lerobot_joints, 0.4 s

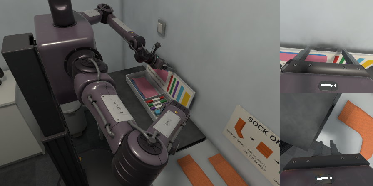R joints 80 89 -107 126 -68 -16 89, 299 -354 117, 0 0 -100, 57 -82 0, 24. L joints 86 41 -108 112 -30 -62 131, 598 101 243, 86 -1 -50, -1 -100 0, 110. Torso joints 798. Base. Camera 7 -695 847, 34 68 -65, 90 -43 3
{"right_j1.pos": 80.3, "right_j2.pos": 89.0, "right_j3.pos": -107.3, "right_j4.pos": 125.8, "right_j5.pos": -67.6, "right_j6.pos": -15.8, "right_j7.pos": 88.9, "right_grip.pos": 22, "left_j1.pos": 86.1, "left_j2.pos": 40.9, "left_j3.pos": -108.1, "left_j4.pos": 111.7, "left_j5.pos": -29.7, "left_j6.pos": -62.1, "left_j7.pos": 130.6, "left_grip.pos": 100, "t1.pos": 798.2, "forward.pos": 0.0, "left.pos": 0.0, "turn_left.pos": 0.0}

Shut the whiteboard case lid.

{"right_j1.pos": 80.4, "right_j2.pos": 89.1, "right_j3.pos": -107.3, "right_j4.pos": 125.9, "right_j5.pos": -67.6, "right_j6.pos": -15.8, "right_j7.pos": 88.9, "right_grip.pos": 22, "left_j1.pos": 86.3, "left_j2.pos": 39.5, "left_j3.pos": -110.0, "left_j4.pos": 108.0, "left_j5.pos": -25.9, "left_j6.pos": -60.0, "left_j7.pos": 128.4, "left_grip.pos": 100, "t1.pos": 798.2, "forward.pos": 0.0, "left.pos": 0.0, "turn_left.pos": 0.0}
